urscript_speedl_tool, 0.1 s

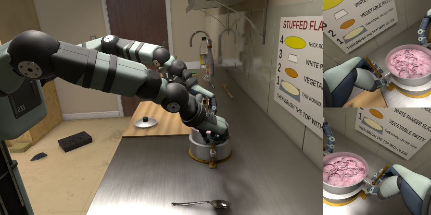R 118 325 582, 4 92 38, 100 0 -10, 14, tips 12 25 104, 20 52 105, 6 51 105, -8 36 47. L 133 323 756, -3 93 -37, -100 1 9, 14, tips 12 -25 104, 21 -52 105, 5 -52 105, -8 -36 47. Base. Camera 418, -3 35 94, 100 9 0

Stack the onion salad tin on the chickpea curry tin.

speedl(in_tool([0.018, 0.009, -0.106, 0.00, 0.00, 0.00]), a=5) # right
rq_move(208) # right
set_thumb([-0.001, -0.012, -0.006]) # right
set_index([0.000, 0.000, 0.000]) # right
set_middle([0.000, 0.019, 0.002]) # right
set_ring([0.000, 0.000, 0.000]) # right
speedl(in_tool([0.017, -0.002, -0.117, 0.00, 0.00, 0.00]), a=5) # left
rq_move(208) # left
set_thumb([0.000, 0.000, 0.000]) # left
set_index([0.002, -0.014, 0.002]) # left
set_middle([0.000, -0.020, 0.002]) # left
set_ring([0.000, 0.000, 0.000]) # left
set_base([0.000, 0.000, 0.00])
